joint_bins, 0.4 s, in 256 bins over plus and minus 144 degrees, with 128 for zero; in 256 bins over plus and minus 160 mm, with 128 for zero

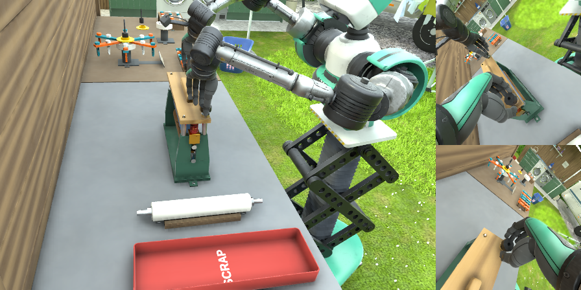R joints 131 15 -119 73 100 -109 134, 561 -145 240, 0 0 -100, 2 -100 0, 32, tips 15 23 124, 21 71 126, 4 71 125, -13 71 121, -28 74 110. L joints 109 39 -86 68 128 -89 -68, 558 157 244, 1 0 -100, 17 98 1, 33, tips 15 -23 124, 21 -71 125, 4 -70 125, -12 -71 122, -28 -73 110. Torso joints 222. Base. Camera 741 958 664, -23 -80 -55, -97 22 8

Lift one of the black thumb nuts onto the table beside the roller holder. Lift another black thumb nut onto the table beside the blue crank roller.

128 128 128 129 128 129 127 61 128 130 127 127 126 127 128 128 128 128 123 128 128 123 128 128 128 128 128 127 129 129 73 128 126 128 128 125 128 128 126 128 128 129 128 128 131 128 128 128 128 128
